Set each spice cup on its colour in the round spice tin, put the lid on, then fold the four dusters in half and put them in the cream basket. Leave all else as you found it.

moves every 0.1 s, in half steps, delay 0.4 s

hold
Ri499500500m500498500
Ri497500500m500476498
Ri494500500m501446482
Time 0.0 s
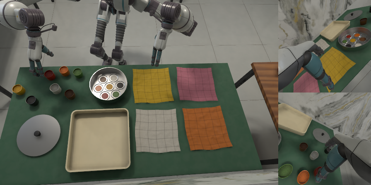C565 R383716393499600500478500402119t521486652i530630654m506630655e295696477 L542712416500600500521500598119t521513652i530370654m506370654e606736501

Ri493500499m502433454
Rm502451448
Rm502478462
hold
Rm501498492
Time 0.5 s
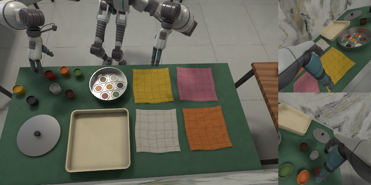C565 R383716393499600500478500402103t521486652i526629653m506589645e295696477 L542712416500600500521500598119t521513652i530370654m506370654e606736501

Rt500502500i499502499m500500494
R494502498t500501500i500503499
R482504494500496500500t500504501i499500500
R464510488500492500500t500501501i500502500
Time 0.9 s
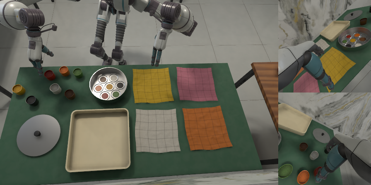C565 R383716393499600500478500402083t521486652i522625654m508554598e295696477 L542712416500600500521500598119t521513652i530370654m506370654e606736501

R445516480500490500500t500503501i500499500
R425520473498488499500t500503500
R414524467498484499500t500503501e465512559
R410526467498484499500t500504500i500499499e469508557
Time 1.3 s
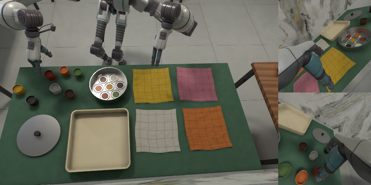C565 R380716392499600500480500402080t522489652i521625654m508554593e294697478 L542712416500600500521500598119t521513652i530370654m506370654e606736501

R410526467498484499500t500504500i500500499
R408524465498484499500i500501499
R407526467500484500500t500503500i500503498
R410526467498484499500t499505500i499501498
